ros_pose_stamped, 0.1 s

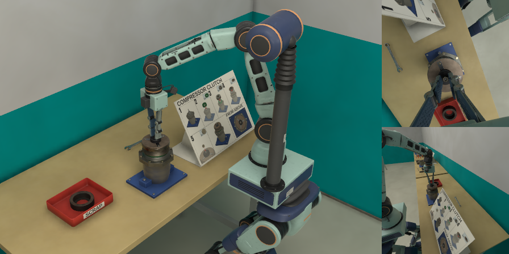R 385 260 229, -1 0 -100, -99 15 1, 20. Base. Camera -790 1428 1259, 55 -65 -52, -76 -65 1
pose: {position: {x: 0.3851, y: 0.2604, z: 0.2289}, orientation: {x: 0.651, y: -0.759, z: -0.002, w: 0.003}}
gripper: {position: 0.0195}
base: {forward: 0.0000, left: 0.0000, turn_left: 0.000}

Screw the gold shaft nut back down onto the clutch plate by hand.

pose: {position: {x: 0.3851, y: 0.2604, z: 0.2289}, orientation: {x: 0.724, y: -0.690, z: -0.002, w: 0.003}}
base: {forward: 0.0000, left: 0.0001, turn_left: 0.000}
